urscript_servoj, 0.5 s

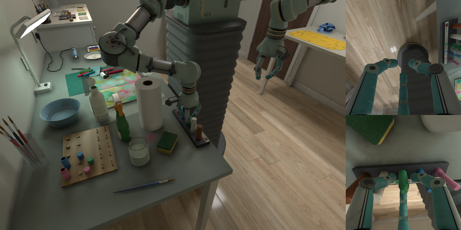R joints 56 54 -91 121 -143 88 76, 341 -238 71, -6 7 -100, -84 53 9, 37, tips 0 -26 146, 23 13 146, -23 13 146. L joints 99 20 -103 111 -114 93 -15, 428 43 271, -1 0 -100, 24 -97 0, 28, tips 0 22 147, 19 -11 147, -19 -11 146. Torso joints 457. Base. Camera 936 -566 648, -71 30 -64, 39 92 0
servoj([0.9810, 0.9484, -1.5890, 2.1054, -2.5013, 1.5284, 1.3245]) # right
rq_move(188) # right
set_thumb([0.000, -0.026, 0.146]) # right
set_index([0.023, 0.013, 0.146]) # right
set_middle([-0.023, 0.013, 0.146]) # right
servoj([1.7195, 0.3512, -1.8057, 1.9309, -1.9825, 1.6167, -0.2546]) # left
rq_move(205) # left
set_thumb([0.000, 0.022, 0.147]) # left
set_index([0.019, -0.011, 0.147]) # left
set_middle([-0.019, -0.011, 0.146]) # left
set_torso([0.457])
set_base([0.000, 0.000, 0.0000])

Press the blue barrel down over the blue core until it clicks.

servoj([1.0947, 1.0362, -1.5709, 2.1258, -2.4105, 1.5880, 1.1600]) # right
rq_move(200) # right
set_thumb([0.000, -0.022, 0.145]) # right
set_index([0.018, 0.010, 0.145]) # right
set_middle([-0.018, 0.011, 0.145]) # right
servoj([1.7195, 0.3504, -1.8058, 1.9303, -1.9826, 1.6168, -0.2544]) # left
set_index([0.020, -0.011, 0.146]) # left
set_base([0.000, 0.000, -0.0002])
